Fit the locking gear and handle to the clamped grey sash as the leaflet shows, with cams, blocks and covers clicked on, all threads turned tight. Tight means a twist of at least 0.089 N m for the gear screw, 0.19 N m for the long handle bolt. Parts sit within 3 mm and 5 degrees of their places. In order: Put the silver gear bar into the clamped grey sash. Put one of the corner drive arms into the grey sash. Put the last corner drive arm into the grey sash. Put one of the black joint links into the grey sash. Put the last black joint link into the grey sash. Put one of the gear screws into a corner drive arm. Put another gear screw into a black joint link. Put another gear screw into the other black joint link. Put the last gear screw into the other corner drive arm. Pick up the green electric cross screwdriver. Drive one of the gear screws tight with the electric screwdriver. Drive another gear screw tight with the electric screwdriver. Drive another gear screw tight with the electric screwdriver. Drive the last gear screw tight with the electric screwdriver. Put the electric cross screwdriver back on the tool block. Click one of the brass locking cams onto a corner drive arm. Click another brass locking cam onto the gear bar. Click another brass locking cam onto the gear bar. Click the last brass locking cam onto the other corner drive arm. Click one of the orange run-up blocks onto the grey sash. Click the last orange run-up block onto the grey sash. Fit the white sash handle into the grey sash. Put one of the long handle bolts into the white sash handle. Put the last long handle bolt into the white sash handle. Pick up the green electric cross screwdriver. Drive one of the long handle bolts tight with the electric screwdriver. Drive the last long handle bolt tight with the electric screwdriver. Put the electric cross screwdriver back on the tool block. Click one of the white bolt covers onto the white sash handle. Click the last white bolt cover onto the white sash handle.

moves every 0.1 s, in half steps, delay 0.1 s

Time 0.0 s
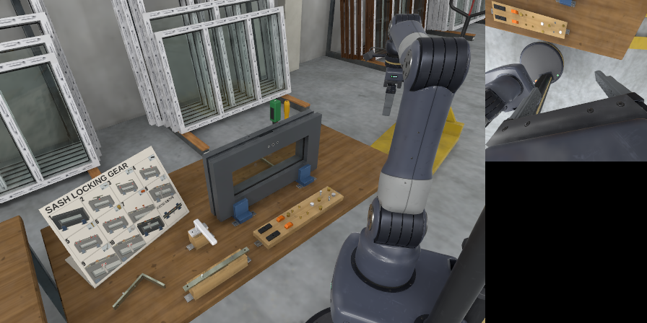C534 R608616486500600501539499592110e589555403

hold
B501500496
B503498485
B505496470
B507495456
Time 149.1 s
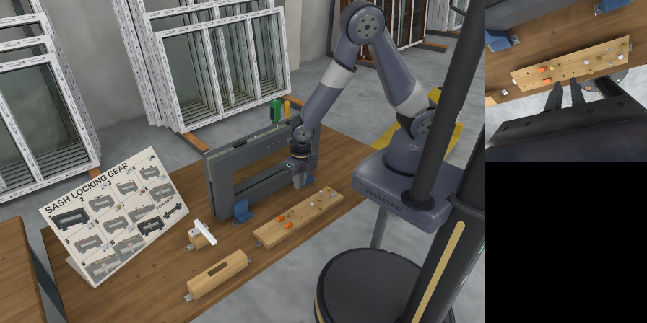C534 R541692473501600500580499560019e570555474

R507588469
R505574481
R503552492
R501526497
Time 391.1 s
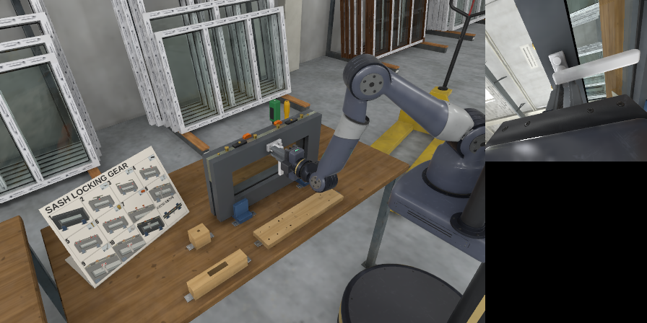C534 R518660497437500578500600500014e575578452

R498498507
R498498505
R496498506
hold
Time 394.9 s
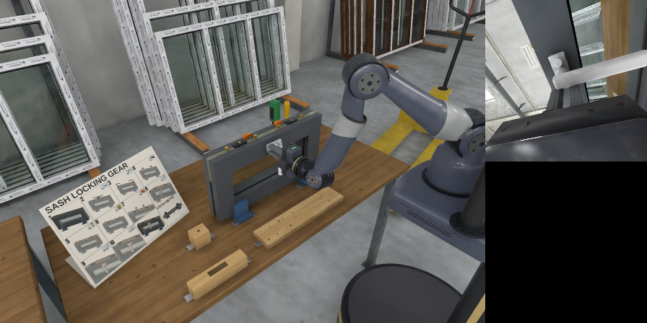C534 R516660499437499578499600500014e575578453

R503500501499500498510
R503500501499500498508
hold
hold
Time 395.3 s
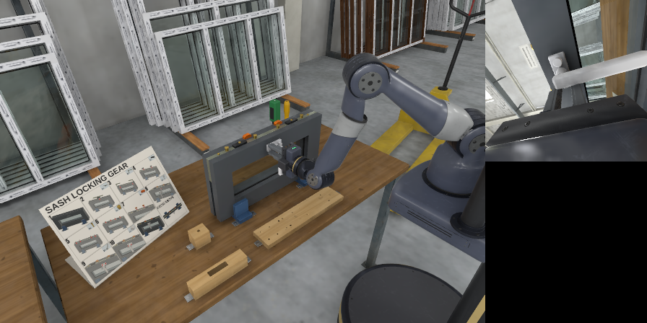C534 R516660499437500578500600500022e576578453

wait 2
R522496474
R544494449
R555482436
R557468435501500502518
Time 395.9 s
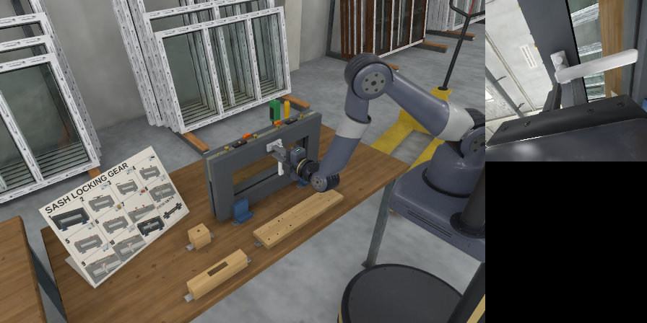C534 R522659492437500578501600500022e577575446

R547464445
R534472461
R519484482
R507494495
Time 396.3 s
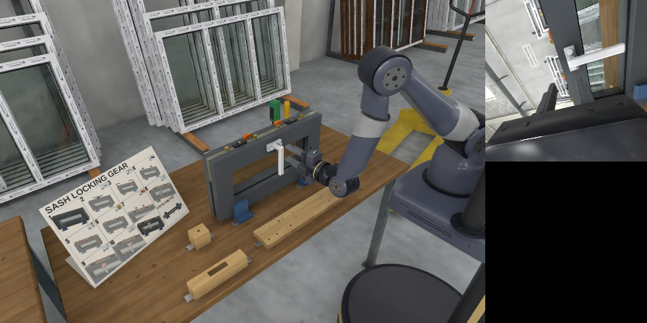C534 R531653481437500578500600500040e582569438

hold
hold
hold
hold
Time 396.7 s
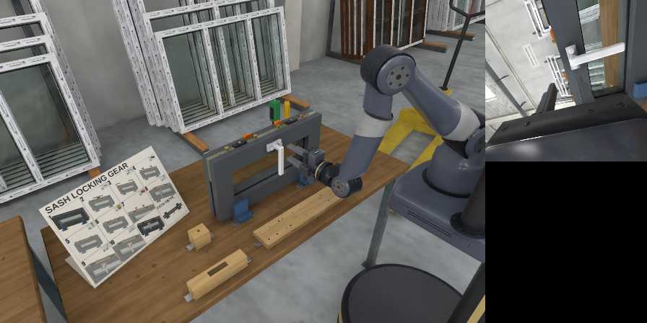C534 R531653481437500578500600500040e582569438

hold
hold
hold
R503498501
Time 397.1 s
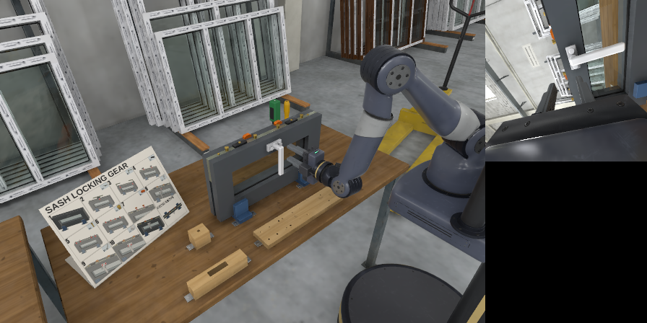C534 R531653481437499578500600500040e582569438

done
